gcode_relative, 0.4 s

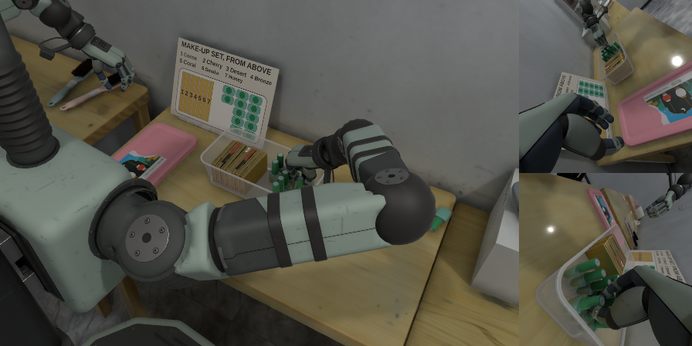R 474 -190 72, 21 5 -98, -3 100 5, 3, tips 13 27 104, 13 50 105, 5 37 54, -8 36 49. L 399 281 174, 1 0 -100, -47 88 -1, 23, tips 12 -22 104, 18 -57 105, 4 -57 106, -11 -57 102. Base. Camera -146 -520 795, 57 41 -71, 57 -82 -1

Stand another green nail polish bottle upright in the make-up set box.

T1 G91 G1 X0.0 Y0.0 Z0.0 A0.0 B0.0 C0.0 S7.1
T1 M100 (thumb) -0.4 -8.5 2.0
T1 M100 (index) -1.0 9.0 2.0
T2 G91 G1 X0.0 Y0.0 Z0.0 A0.0 B0.0 C0.0 S23.2
